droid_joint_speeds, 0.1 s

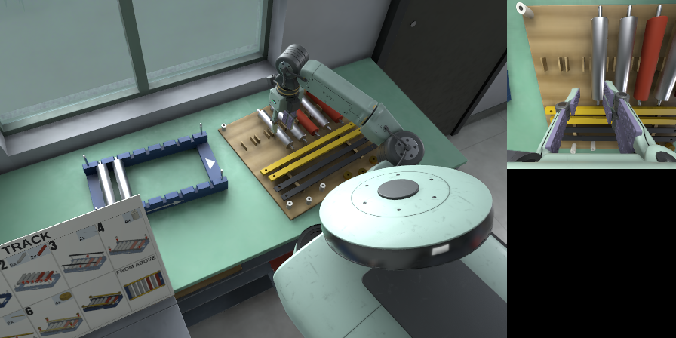R joints 81 108 -73 97 -69 104 24, 646 -237 97, 0 1 -100, -6 -100 -1, 39. Torso joints 605. Base. Camera 34 403 1083, 44 -39 -81, -60 -79 5

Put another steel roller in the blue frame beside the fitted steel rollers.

[0.07, -0.13, -0.05, 0.06, -0.12, -0.05, -0.05, 0.67, -0.002, 0.000, 0.000, 0.00]
